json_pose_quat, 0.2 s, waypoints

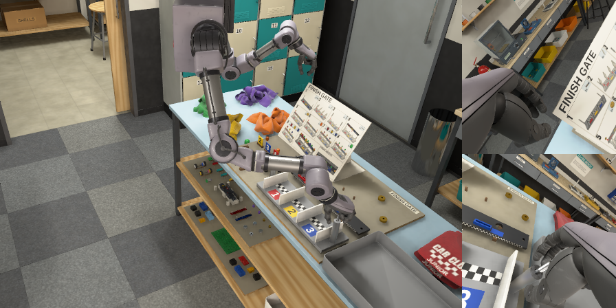R 510 -488 140, 3 2 -100, 97 26 4, 40, tips 15 19 124, 23 74 126, 5 74 125, -11 40 66, -27 37 60. L 479 329 325, 0 0 -100, -100 0 0, 17, tips 15 -31 124, 22 -62 126, 5 -63 125, -11 -40 66, -27 -38 59. Base. Camera 106 -1659 1203, 2 82 -57, 100 1 4
{"right": {"position": [0.510, -0.488, 0.140], "rotation": [0.007, 0.608, 0.793, 0.017], "gripper": 0.040, "thumb": [0.015, 0.019, 0.124], "index": [0.023, 0.074, 0.126], "middle": [0.005, 0.074, 0.125], "ring": [-0.011, 0.040, 0.066], "little": [-0.027, 0.037, 0.060]}, "left": {"position": [0.479, 0.329, 0.325], "rotation": [0.000, 0.707, -0.707, 0.001], "gripper": 0.017, "thumb": [0.015, -0.031, 0.124], "index": [0.022, -0.062, 0.126], "middle": [0.005, -0.063, 0.125], "ring": [-0.011, -0.040, 0.066], "little": [-0.027, -0.038, 0.059]}, "base": [0.000, 0.000, 0.000]}

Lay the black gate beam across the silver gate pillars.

{"right": {"position": [0.510, -0.488, 0.181], "rotation": [0.006, 0.608, 0.794, 0.018], "thumb": [0.015, 0.020, 0.124], "middle": [0.005, 0.075, 0.125], "ring": [-0.011, 0.041, 0.065], "little": [-0.027, 0.038, 0.059]}, "left": {"middle": [0.005, -0.063, 0.126]}}
